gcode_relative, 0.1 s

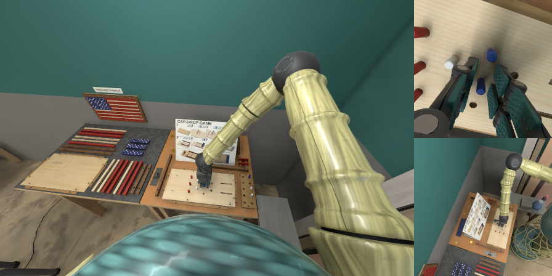R 509 89 893, 0 0 -100, 6 -100 0, 26. Base. Camera 130 13 1685, 69 11 -72, 16 -99 0

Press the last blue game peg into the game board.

G91 G1 X-0.6 Y-0.1 Z2.1
